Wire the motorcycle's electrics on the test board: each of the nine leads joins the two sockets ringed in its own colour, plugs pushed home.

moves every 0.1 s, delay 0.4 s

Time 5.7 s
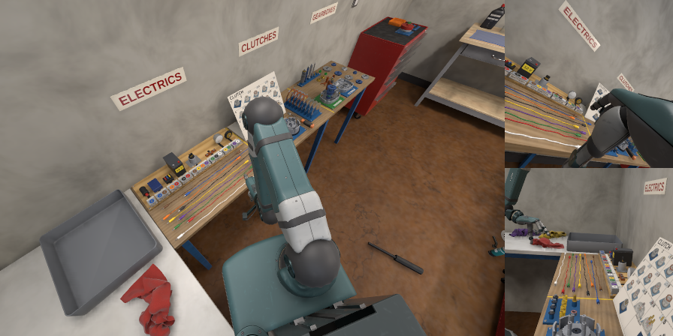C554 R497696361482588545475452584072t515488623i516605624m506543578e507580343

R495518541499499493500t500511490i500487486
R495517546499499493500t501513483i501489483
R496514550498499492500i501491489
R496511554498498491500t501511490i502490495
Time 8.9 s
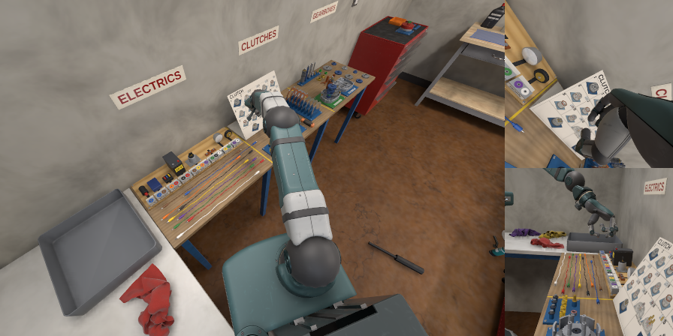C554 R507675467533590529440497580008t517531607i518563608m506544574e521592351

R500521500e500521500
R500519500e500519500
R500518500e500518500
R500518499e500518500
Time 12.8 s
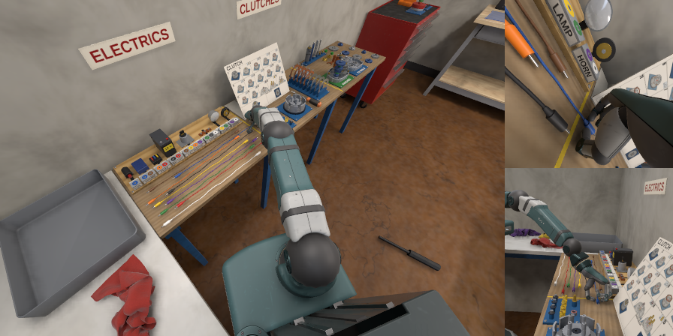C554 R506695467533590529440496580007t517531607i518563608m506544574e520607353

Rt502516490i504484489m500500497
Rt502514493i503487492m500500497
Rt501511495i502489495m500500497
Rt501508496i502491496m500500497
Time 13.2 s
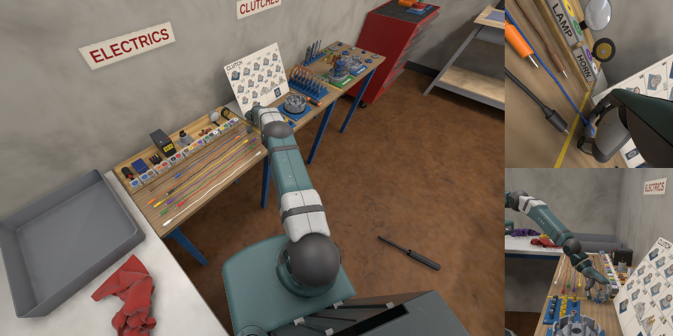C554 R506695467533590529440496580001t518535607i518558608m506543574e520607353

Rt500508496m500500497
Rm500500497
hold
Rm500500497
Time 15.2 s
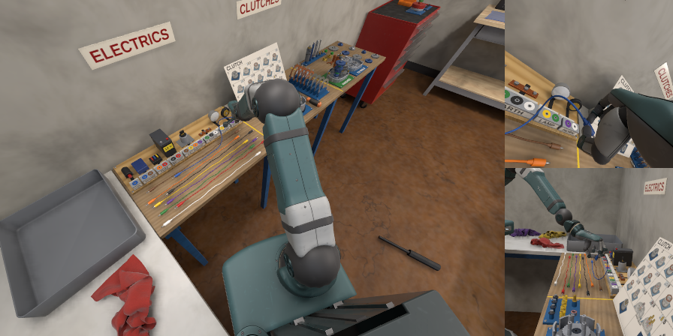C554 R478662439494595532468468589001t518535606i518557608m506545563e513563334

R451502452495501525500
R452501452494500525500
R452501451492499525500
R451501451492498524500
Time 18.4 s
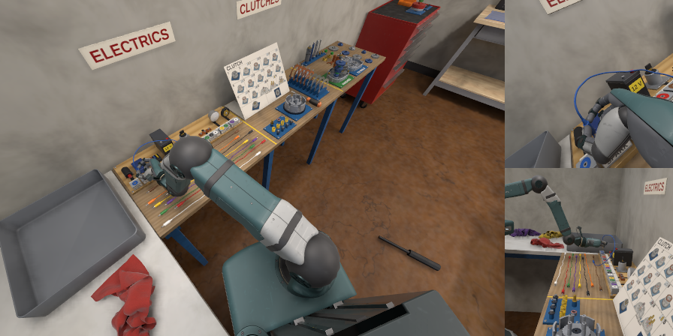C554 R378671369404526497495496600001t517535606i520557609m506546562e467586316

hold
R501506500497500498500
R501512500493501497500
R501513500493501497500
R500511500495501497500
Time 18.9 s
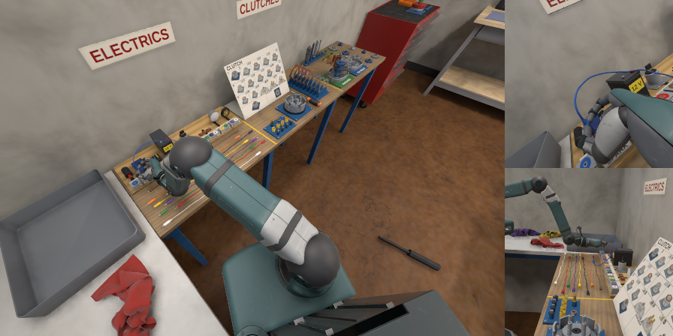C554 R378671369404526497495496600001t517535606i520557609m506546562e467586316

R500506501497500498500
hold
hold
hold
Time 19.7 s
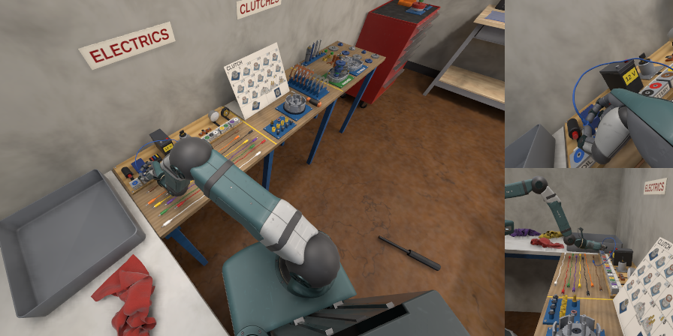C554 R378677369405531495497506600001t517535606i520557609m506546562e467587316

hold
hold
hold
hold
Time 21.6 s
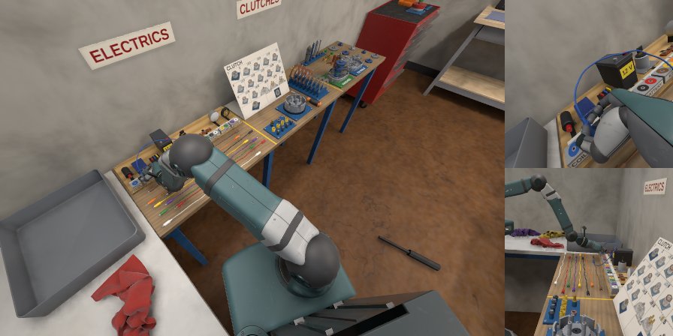C554 R378681369409541492499518598001t521535607i519556607m506546562e468583316

R500491500503499502500
R500483500507499505500
R500482500511498507500
R500485500513498508500
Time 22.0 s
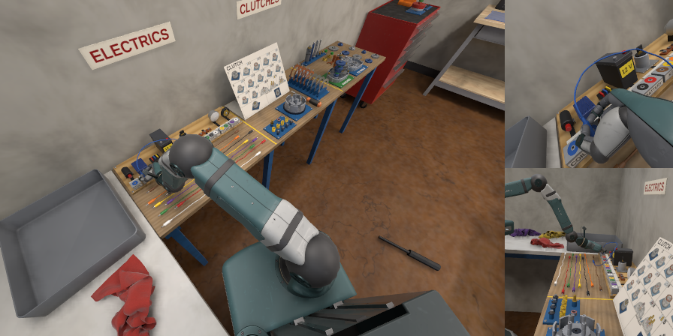C554 R378681369409541492499518598001t521535607i519556607m506546562e468584316

R499487501512499508500t499511495i502490494
R499489501509499506500t499513493i502488493
R500493500505499504500t499510495i502491495
R500498499502500502500
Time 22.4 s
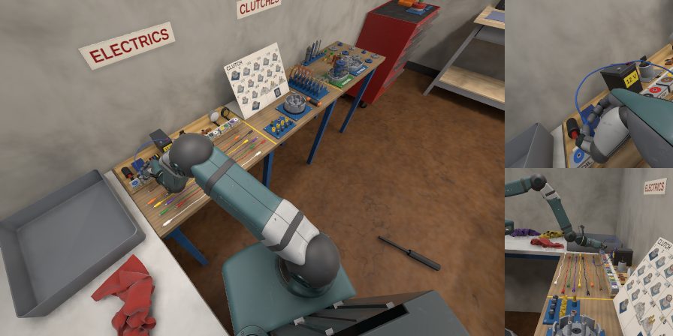C554 R378675369407535494496506600001t521535607i519556607m506546562e468583316

R500500500i500490494
hold
hold
hold
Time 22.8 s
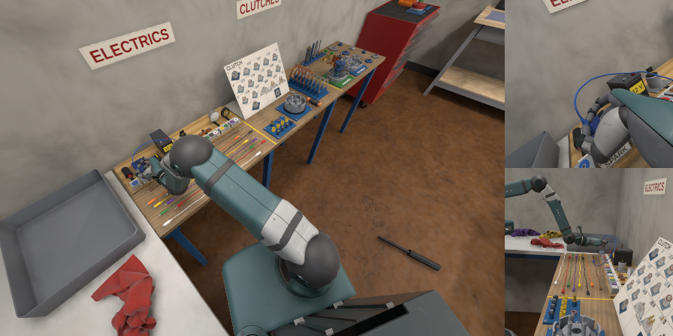C554 R378671370404529497495494600001t519535607i521556608m506546562e468585316

hold
R500508500498500501500
R499515499496501502500
R499516500496501502500
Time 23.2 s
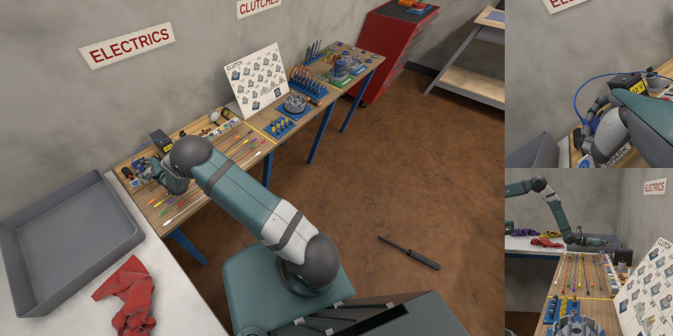C554 R378671370404529497495494600001t519535607i521556608m506546562e468585316

R501513500496501502500
R501508500
hold
hold
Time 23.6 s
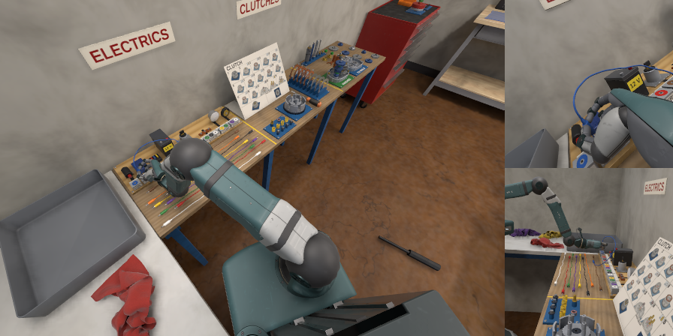C554 R378675369404527497496497600001t519535607i521556608m506546562e467588316

R501500500
hold
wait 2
R500499500498500497500
R499500500497500494500
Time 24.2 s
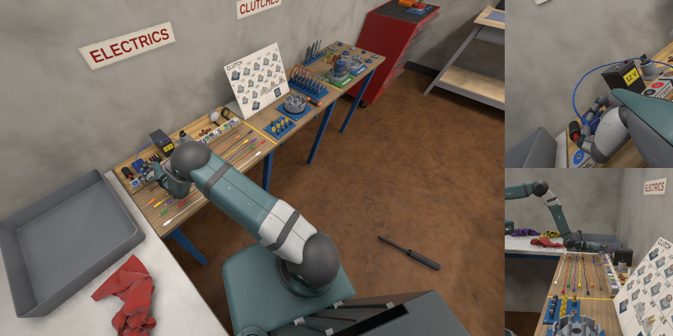C554 R378677369403525497496500600001t519535607i521556608m506546562e466591317

R499502500498500495500
R500506500
R501505500
R502503500
R502502500t502511494i500488492
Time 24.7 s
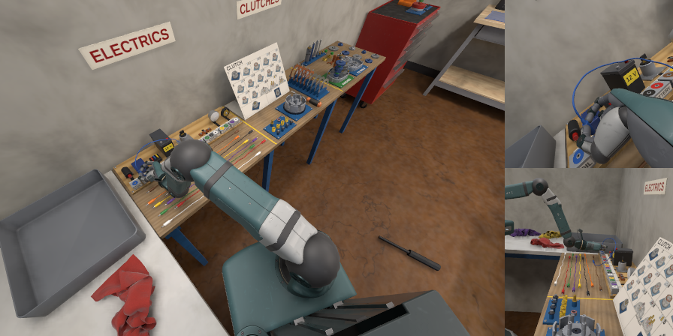C554 R378678370404529496496503600001t519535607i521556608m506546562e466589317

Rt502514493i500486490
Rt503515491i502484488
Rt503517490i504483487
Rt503519488i504481485
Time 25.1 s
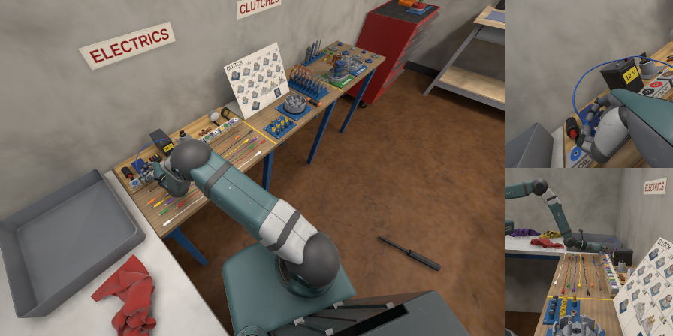C554 R378679370405531496496503600001t519535607i521556608m506546562e466589317

Rt504520488i505480485
Rt504523485i506478482
R501501499t505526481i507475478
R501503499t505527481i507474477
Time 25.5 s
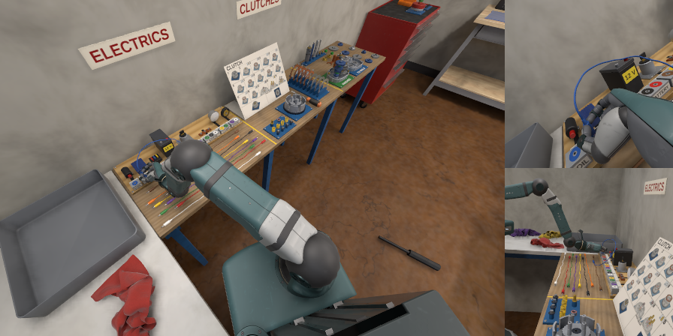C554 R378679370405531496496503600001t518535606i518557609m506546562e466589317

R501507498501500500500
R502512498502499499500
R502514498502499499500
R503514498502500500500
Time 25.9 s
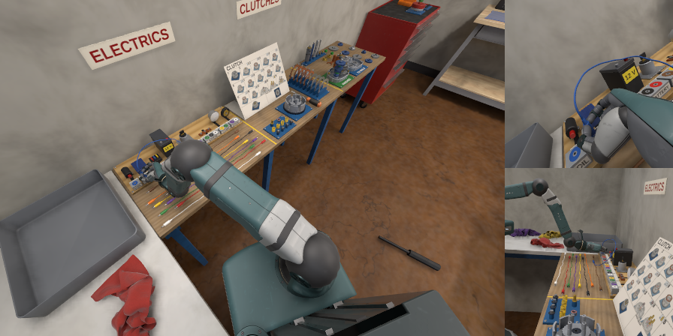C554 R378679370405531496496503600001t518536606i518557609m506546562e466590317

R503513498501500499500
R503513498500500499500t500525481
R504510498500500499500
R504509498
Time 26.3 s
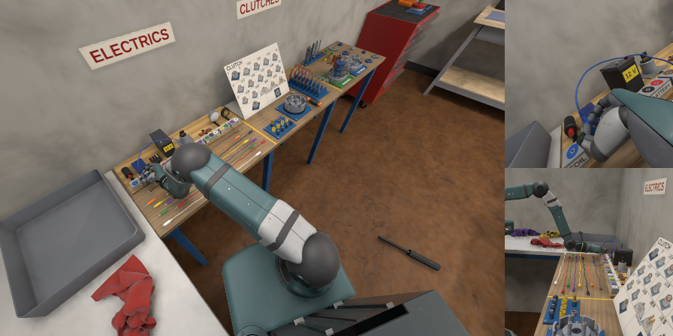C554 R378682370405531496496499600000t521538606i518557609m506546562e466592318

R503505498497500499500
R503501498496501499500
R503501498
R503501498
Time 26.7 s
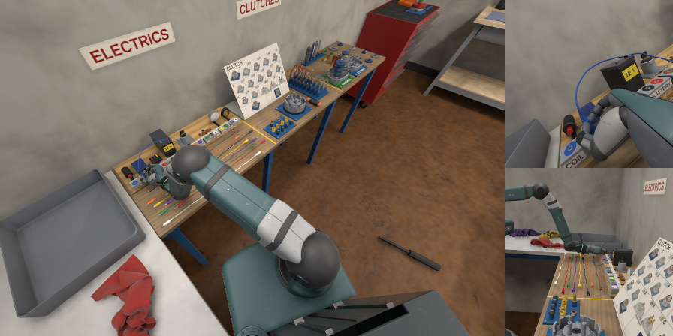C554 R377683370405530497495496600000t522538606i518558609m506546562e465595318

hold
hold
R503501498t500514491i503484490
R503499499t501500500i500499500
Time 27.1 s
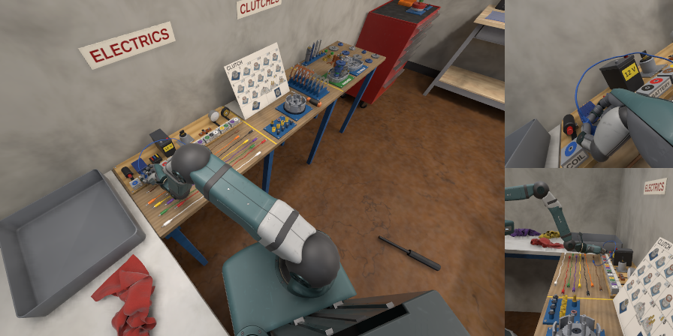C554 R378683370405531496496499600000t521538606i518558609m506546562e466593317

R506490499t500498500i499502500
R511479500499501499500t500496500i499504499
R522470502501501495500t499493501i499506498m500499503
R533469505504501490500t498495500i500505499m500498507
R541475509508499480500t498497500i500502499m500498507
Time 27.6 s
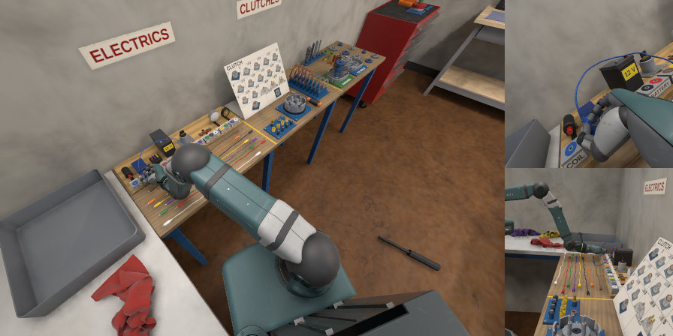C554 R378683370405531496496500600000t521537606i519558610m506546562e466593317

R544483512511496471500t498499500m500499507
R544489513511493467500m500500505
R542494513509491466500m500500504
R539502512507489468500
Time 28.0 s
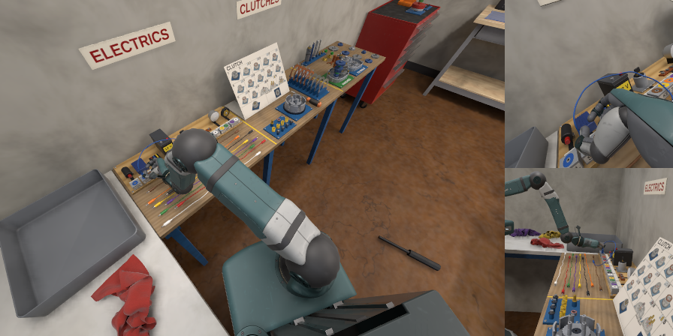C554 R387672371408538498497498600007t520532607i518564608m506544565e471578317

R534511511505489472500
R526521509503490478500
R518526507502491484500i500499500
R510525504501495491500
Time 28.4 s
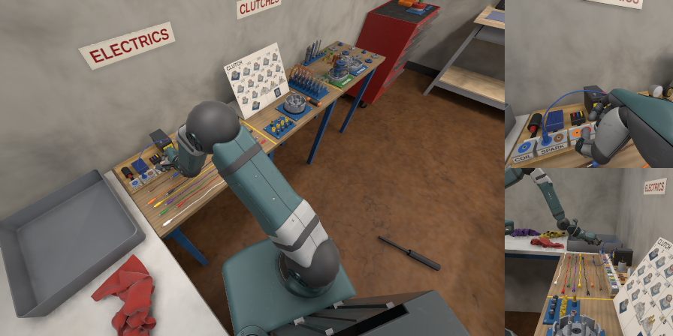C554 R407668376434575500484487598008t518531607i518564608m506543573e484561315

R506520503500498496500
R503511502500500499500
hold
hold
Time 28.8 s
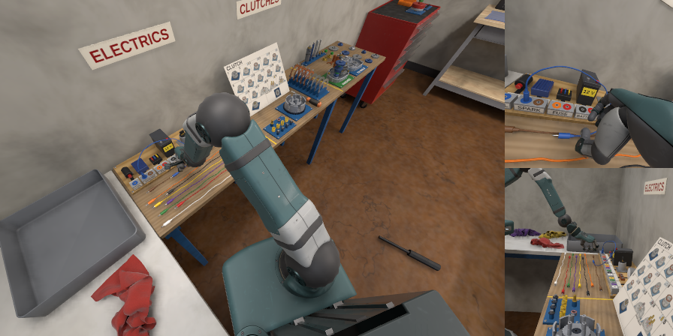C554 R420677379464593496466490593008t518531607i518564608m506543574e487561317

hold
hold
R489508499500498500500
R478516498500497500500
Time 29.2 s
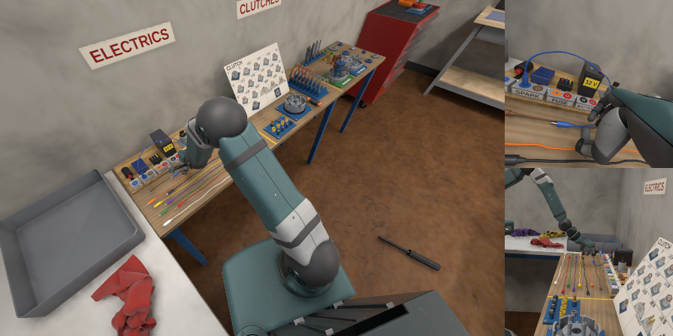C554 R421682380467594496464491593008t518531607i518563608m506543574e486564320

R476521498500497500500
R480522498500497500500
R488519499
R494516499
R498509499
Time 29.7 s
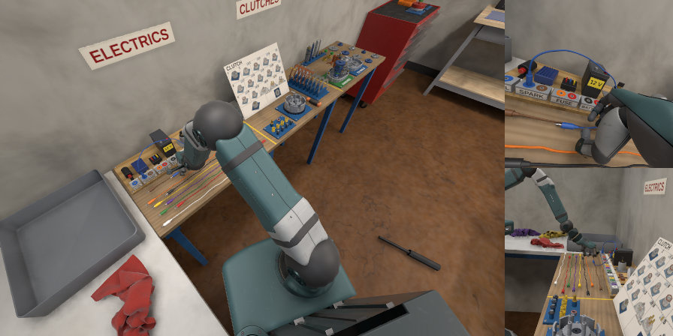C554 R417686379467594495462491592008t518531607i518563608m506543574e483567320

hold
hold
R500500500t500505500i501495500
hold
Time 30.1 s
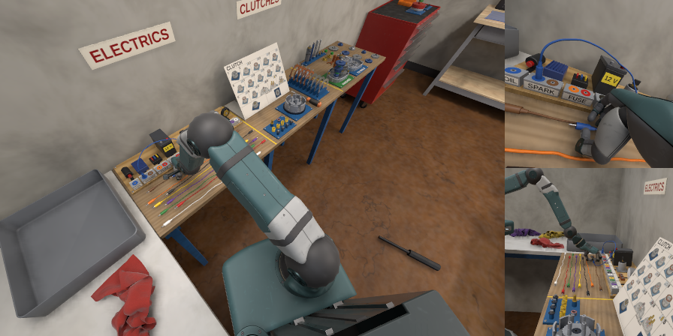C554 R411694379467594494459492591008t518531607i518563608m506543574e478575322

Ri500495500
Ri500495500
Rt500501498i501496498
Rt501510493i503489493m500500498
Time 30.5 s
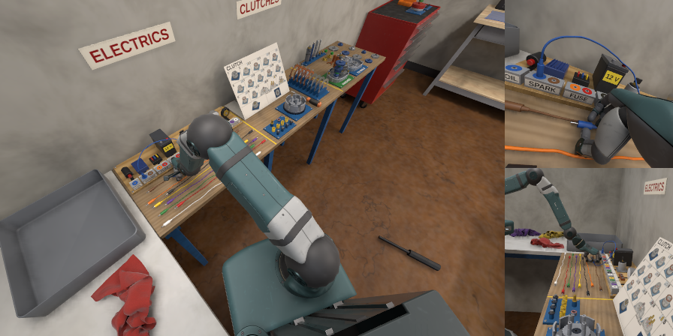C554 R411695379467594494459491591006t518531607i518562608m506543574e478576322

Rt502518488i504482488m500500497
Rt502520488i503481487m500500497
Rm500500497
Rt502516491i503484490m500500497
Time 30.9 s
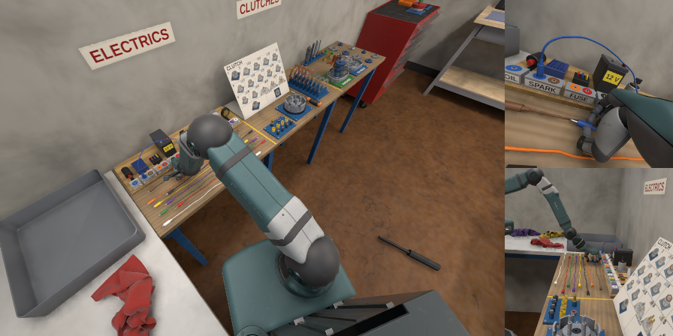C554 R411695379467594494459491591001t518534607i518557608m506543574e478576322

Rt501512494i502488493m500500497
Rt501508496i502491495m500500497
Rm500500497
Rm500500497
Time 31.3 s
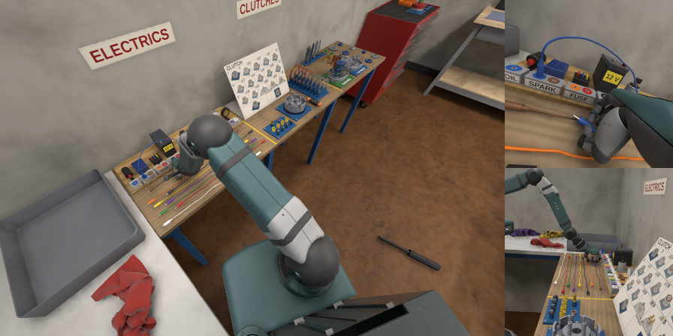C554 R411695379467594494459491591000t518536606i519556608m506543570e478576322

hold
Rm500501497
hold
hold
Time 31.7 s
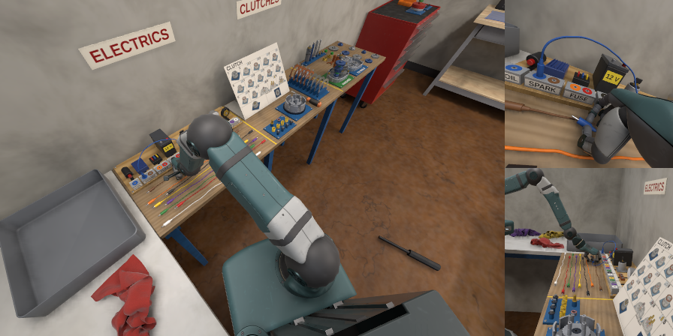C554 R411695379467594494459491591000t518536606i520556608m506543567e478576322

R500491500501499500500
R500478499502498499500
R500466497509491497500
R498459495517483494500
R497458494523479491500
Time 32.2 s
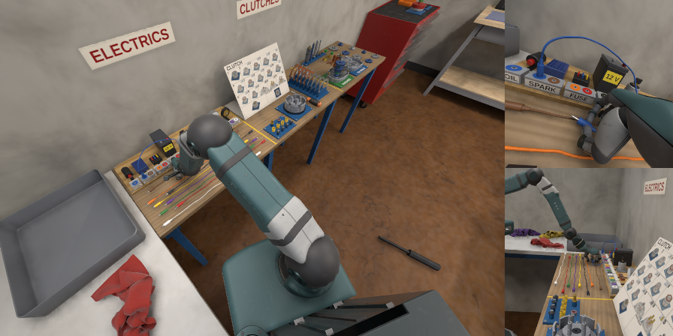C554 R411695379467594494459491591000t518536606i520556608m506544563e478576322

R496460493526477490500
R494465489528476489500
R490471485528476489500t501509495m500501500
R486478482529477489500
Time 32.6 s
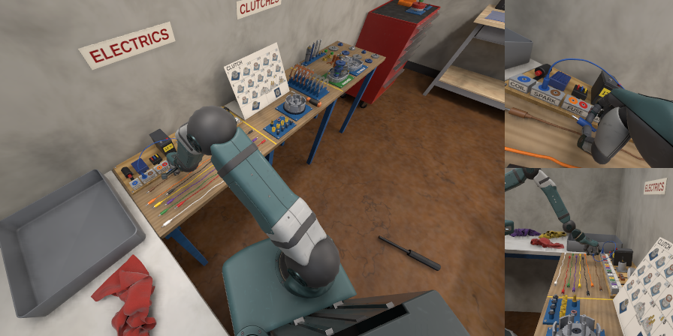C554 R410682378472596503447481583000t518536606i520556608m506544563e481567318

R483484480529477490500
R480490477530478490500t501511494i501489493
R479496475531479491500t501514492i501487491
R476500477532480492500t502516490i502485489
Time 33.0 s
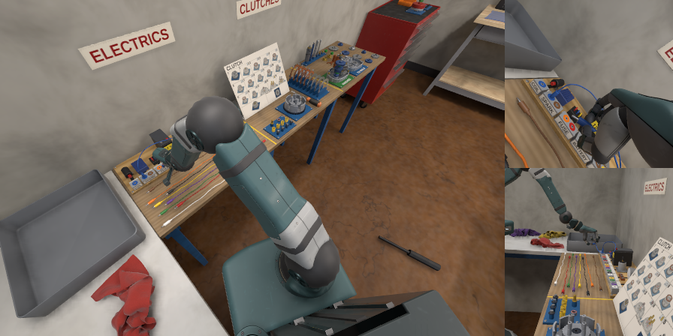C554 R408666375481592534419466547000t518536606i520556608m506545563e484557311

R472502479533481492500t502517489i501483488
R467503484532483492500t503519488i503482487
R463504490531486493500
R463506497526490495500
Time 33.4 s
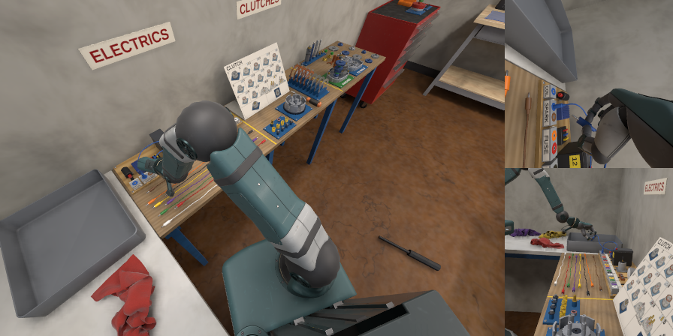C554 R400660367477572566405469502000t518536606i521556608m506545563e481557306

R463507502519493497500
R468506505511496498500
R475504506
R485502504
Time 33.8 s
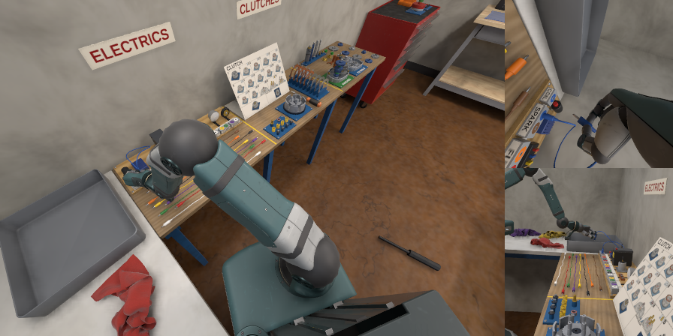C554 R385660361465538586406489467000t519536606i519556608m506545563e472565304

hold
Rt501515491i503485490m500500499
R500499499500500500500t500511494i502489493m500500498
Rt500508496i502491495m500500499
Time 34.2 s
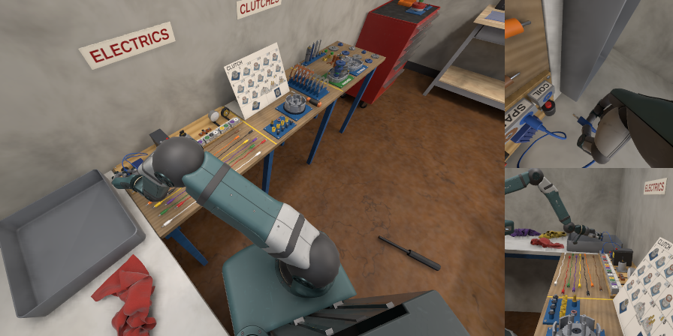C554 R372662364460523589409499459000t519536606i519556608m506545563e465576305

R500500500t500508495
Rt501509495m500500501
hold
hold
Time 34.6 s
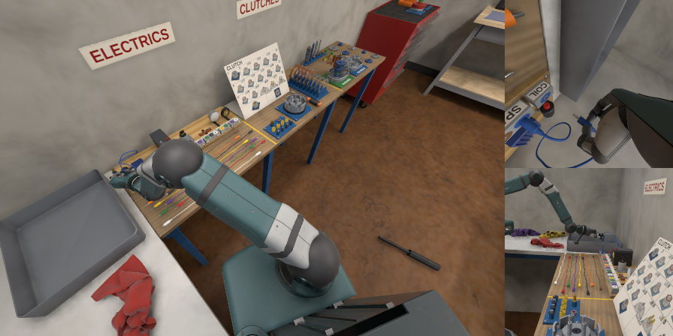C554 R370663364460523589409499459000t518536606i520556608m506545562e465577305

hold
hold
hold
hold
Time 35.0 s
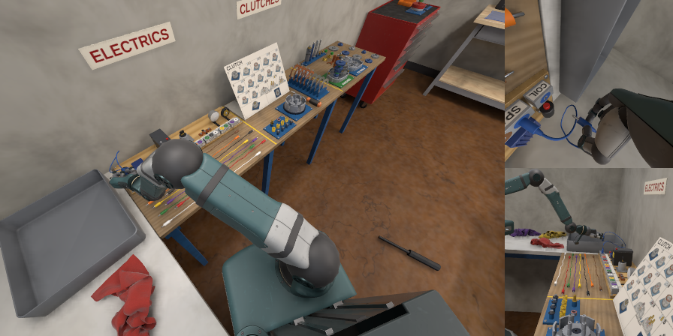C554 R370663364460523589409499459000t518535606i520556608m506545562e465577305

hold
hold
hold
hold
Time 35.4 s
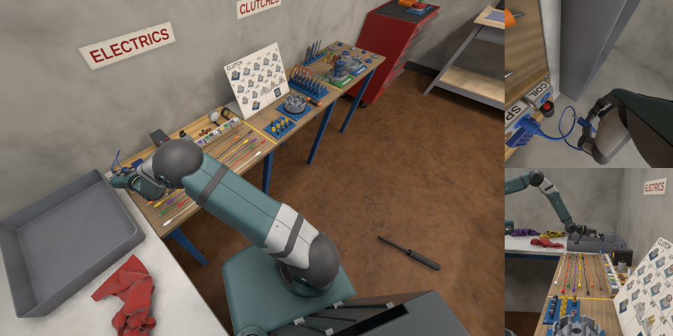C554 R370663364460523589409499459000t518535606i520556608m506545562e465577305

hold
hold
hold
hold
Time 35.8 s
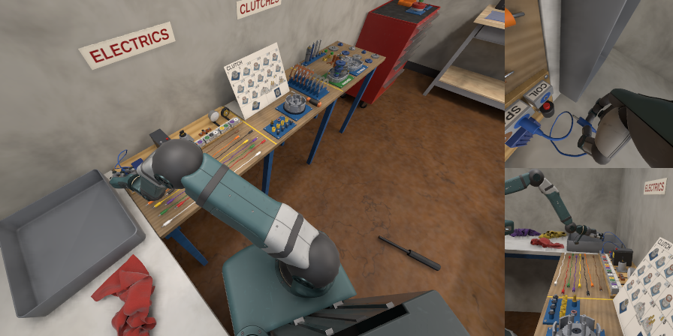C554 R370663364460523589409499459000t518535606i520556608m506545562e465577305

hold
hold
hold
hold
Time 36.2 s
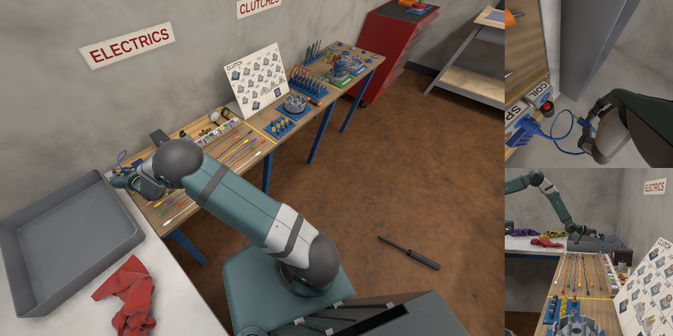C554 R370663364460523589409499459000t518535606i520556608m506545562e465577305

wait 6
R500508500500500501500
R500516500
R500521501500500502500
R500522501500500503500t502509495
R500518500
R501514500500500501500
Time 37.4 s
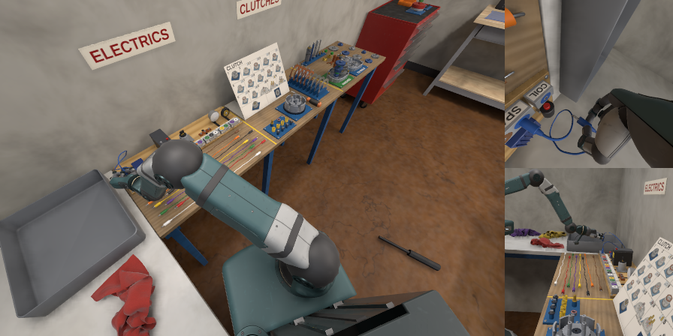C554 R370664364460523589409499459000t518535606i520556608m506545562e464578305

R500511500
R500510500
R500508500
R501507499
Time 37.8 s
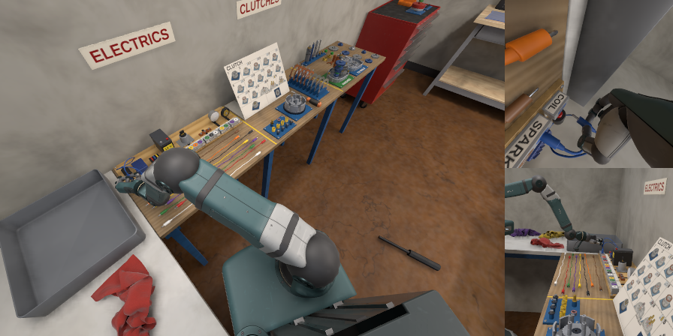C554 R370673364460522589409496460000t518535606i520556608m506545562e462585307

R501504499498500499500
R501502498496500498500t502510494i501490494
R501502498496500498500t502512493i501489493
R501503498496500498500t503514492i501486491
